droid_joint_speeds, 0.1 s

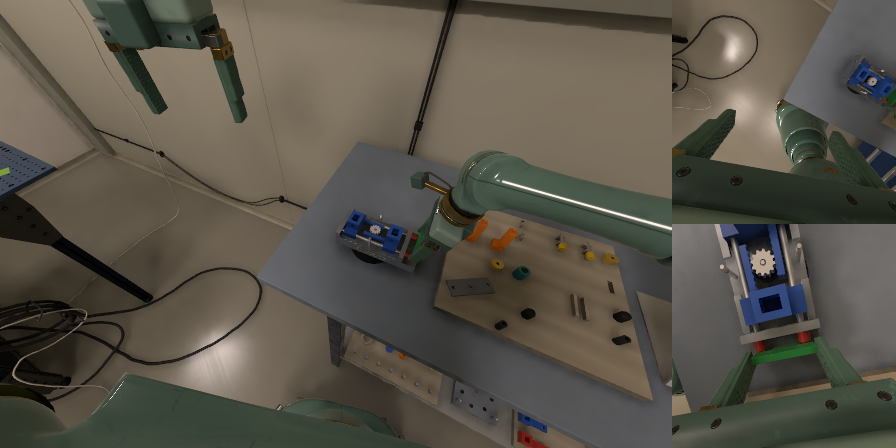R joints 86 38 -90 105 104 -84 16, 487 -109 73, 6 24 -97, 97 -26 0, 71. L joints 145 50 -112 104 162 -120 92, 444 259 358, 0 0 -100, 0 -100 0, 110. Torso joints 285. Base. Camera 161 15 514, 61 12 -78, 19 -98 0

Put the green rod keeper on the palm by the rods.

[-0.02, 0.00, 0.00, -0.01, -0.03, 0.02, -0.01, 0.45, 0.00, 0.00, 0.00, 0.01, 0.00, 0.00, 0.00, 0.00, 0.000, 0.000, 0.000, 0.00]
